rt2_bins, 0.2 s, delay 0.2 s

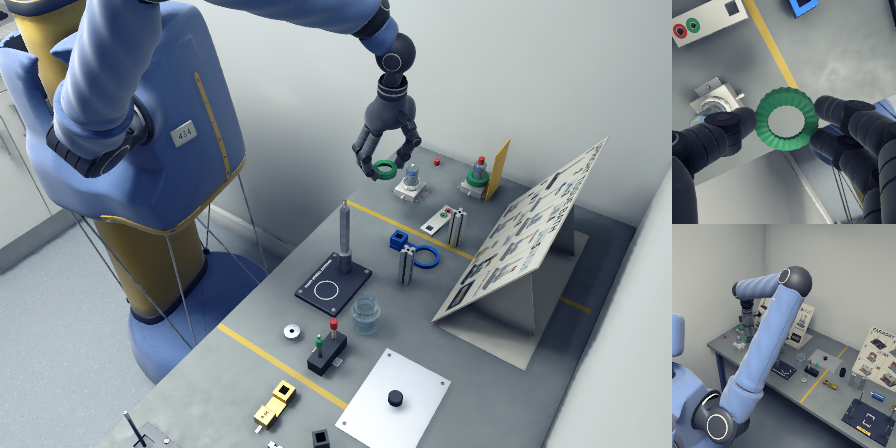R 626 59 151, -1 -1 -100, -65 -76 1, 45, tips 0 -34 177, 15 34 178, -15 33 178. Base. Camera 956 -851 899, -32 64 -70, 90 44 -1

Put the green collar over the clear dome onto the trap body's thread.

0 132 146 127 128 128 176 204 128 128 128 128 128 128 128 128 128 128 128 128
